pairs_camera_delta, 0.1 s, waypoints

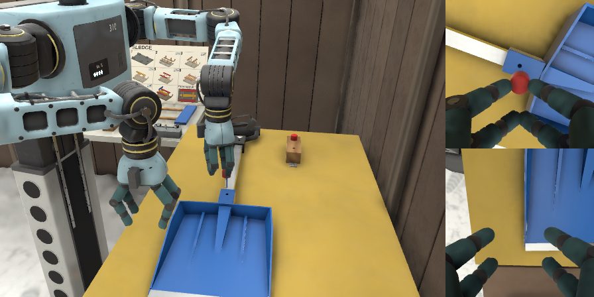R -141 125 698, 0 89 45, 99 6 -12, 50, tips 19 -33 130, 19 33 131, -19 33 131, -19 -33 131. L -10 51 893, 0 89 45, 22 44 -87, 15, tips 19 15 130, 19 -15 130, -19 -6 127, -19 6 127. Base. Camera 1409, 0 -89 -45

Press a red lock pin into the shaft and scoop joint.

R: position x=+0 y=+0 z=-1 rotation rx=-0.4 ry=+0.1 rz=-0.1 grip=+1 thumb thumb_x=+0 thumb_y=+1 thumb_z=+0 index index_x=+0 index_y=+0 index_z=+0 middle middle_x=+0 middle_y=+0 middle_z=+0 | L: position x=+0 y=+0 z=+0 rotation rx=-0.1 ry=-0.1 rz=+0.0 grip=-14 thumb thumb_x=+0 thumb_y=-14 thumb_z=-6 index index_x=+0 index_y=+22 index_z=-11 middle middle_x=+0 middle_y=+11 middle_z=-5 ring ring_x=+0 ring_y=-11 ring_z=-6 | base forward=+0 left=+0 turn_left=+0.0
